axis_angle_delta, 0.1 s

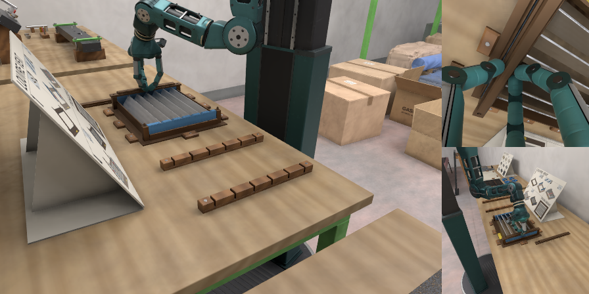R 176 -310 60, 2 2 -100, 26 96 3, 10, tips 0 -24 153, 7 4 152, -7 4 152. Base. Camera 794 558 399, -66 -59 -47, -67 74 1

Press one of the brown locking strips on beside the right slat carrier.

position: 0.0 0.0 0.2; rotation: 0.96 -0.26 0.06 0.4; gripper: 0.1; thumb: 0.0 0.8 -0.2; index: -0.6 -0.4 -0.3; middle: 0.6 -0.4 -0.3
base: 0.0 0.0 0.0
